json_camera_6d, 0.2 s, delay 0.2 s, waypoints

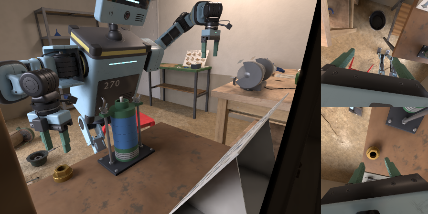R -325 127 571, 4 94 34, 97 5 -24, 58. L 257 -272 942, 2 94 34, -68 27 -68, 110. Base. Camera 422, -2 -94 -34
{"right": {"position": [-0.325, 0.127, 0.571], "rotation": [0.244, -0.340, 0.908, 0.969, 0.051, -0.241], "gripper": 0.058}, "left": {"position": [0.257, -0.272, 0.942], "rotation": [0.732, 0.215, -0.646, -0.681, 0.265, -0.683], "gripper": 0.110}, "base": [0.000, 0.000, 0.000]}

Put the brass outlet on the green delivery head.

{"right": {"position": [-0.327, 0.171, 0.586], "rotation": [0.159, -0.336, 0.929, 0.987, 0.021, -0.161], "gripper": 0.058}, "left": {"position": [0.257, -0.272, 0.942], "rotation": [0.732, 0.216, -0.646, -0.681, 0.266, -0.682], "gripper": 0.110}, "base": [-0.001, 0.000, 0.000]}
